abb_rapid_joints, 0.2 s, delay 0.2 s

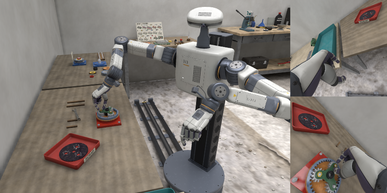R joints 110 65 -123 116 -127 64 -97, 543 -332 89, -1 -1 -100, 94 -34 -1, 8, tips 15 31 124, 16 63 125, 6 44 74, -10 40 66, -22 39 60. L joints 64 72 -55 126 65 -75 43, 494 276 163, 0 0 -100, -99 17 0, 32, tips 15 -14 124, 15 -79 126, 6 -43 74, -9 -40 66, -21 -39 60. Torso joints 612. Base. Camera 1109 682 705, -61 -67 -44, -74 67 -1
T_ROB_R: MoveAbsJ [110.3,64.6,-123.3,116.0,-126.8,64.1,-97.4], vmax, fine, tool0;
T_ROB_R: g_MoveTo 7.6;
T_ROB_R: Set_thumb [15.2,30.9,124.5];
T_ROB_R: Set_index [15.6,63.2,125.4];
T_ROB_R: Set_middle [6.2,43.8,73.8];
T_ROB_R: Set_ring [-10.2,40.3,65.9];
T_ROB_R: Set_little [-21.7,38.8,59.7];
T_ROB_L: MoveAbsJ [63.7,71.6,-55.2,125.9,64.7,-74.6,42.5], vmax, fine, tool0;
T_ROB_L: g_MoveTo 31.9;
T_ROB_L: Set_thumb [14.6,-14.3,124.4];
T_ROB_L: Set_index [15.0,-79.2,125.6];
T_ROB_L: Set_middle [6.0,-43.2,74.0];
T_ROB_L: Set_ring [-9.5,-40.2,65.8];
T_ROB_L: Set_little [-21.1,-38.9,59.8];
Set_torso [612.2];
Set_base [0.0,0.0,0.0];

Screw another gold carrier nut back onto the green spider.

T_ROB_R: MoveAbsJ [111.2,71.5,-124.4,110.0,-106.4,40.9,-150.4], vmax, fine, tool0;
T_ROB_R: g_MoveTo 8.0;
T_ROB_R: Set_thumb [15.4,30.9,124.6];
T_ROB_R: Set_index [15.7,63.4,125.2];
T_ROB_R: Set_middle [6.1,43.9,74.0];
T_ROB_R: Set_ring [-10.2,40.1,65.9];
T_ROB_R: Set_little [-21.2,39.2,59.4];
T_ROB_L: MoveAbsJ [63.7,71.5,-55.2,125.8,64.6,-74.7,42.5], vmax, fine, tool0;
T_ROB_L: g_MoveTo 32.1;
T_ROB_L: Set_thumb [14.8,-13.8,124.9];
T_ROB_L: Set_index [15.0,-79.4,125.7];
T_ROB_L: Set_middle [6.0,-43.3,74.0];
T_ROB_L: Set_ring [-9.5,-40.4,65.7];
T_ROB_L: Set_little [-20.9,-38.9,59.9];
Set_base [-0.1,0.0,0.0];
